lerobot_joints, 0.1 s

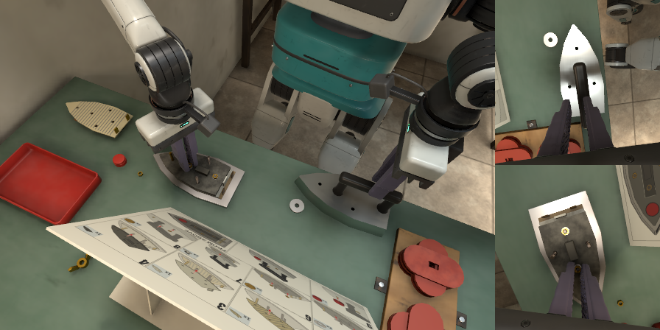R joints 105 34 -117 106 -83 69 -4, 437 -145 37, 0 0 -100, 95 -31 0, 11. L joints 104 58 -97 133 -81 89 -8, 327 211 121, 0 0 -100, -99 -14 0, 21. Torso joints 316. Base. Camera 666 118 580, -46 -24 -86, -52 85 4
{"right_j1.pos": 104.8, "right_j2.pos": 33.8, "right_j3.pos": -116.8, "right_j4.pos": 105.6, "right_j5.pos": -82.6, "right_j6.pos": 68.9, "right_j7.pos": -4.2, "right_grip.pos": 8, "left_j1.pos": 104.0, "left_j2.pos": 58.1, "left_j3.pos": -96.6, "left_j4.pos": 132.6, "left_j5.pos": -80.9, "left_j6.pos": 88.9, "left_j7.pos": -8.2, "left_grip.pos": 16, "t1.pos": 316.4, "forward.pos": 0.0, "left.pos": 0.0, "turn_left.pos": 0.0}

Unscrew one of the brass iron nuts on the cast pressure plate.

{"right_j1.pos": 104.1, "right_j2.pos": 34.0, "right_j3.pos": -115.8, "right_j4.pos": 105.4, "right_j5.pos": -82.9, "right_j6.pos": 69.6, "right_j7.pos": -16.9, "right_grip.pos": 1, "left_j1.pos": 104.0, "left_j2.pos": 58.1, "left_j3.pos": -96.6, "left_j4.pos": 132.6, "left_j5.pos": -80.9, "left_j6.pos": 88.9, "left_j7.pos": -8.2, "left_grip.pos": 16, "t1.pos": 316.4, "forward.pos": 0.0, "left.pos": 0.0, "turn_left.pos": 0.0}
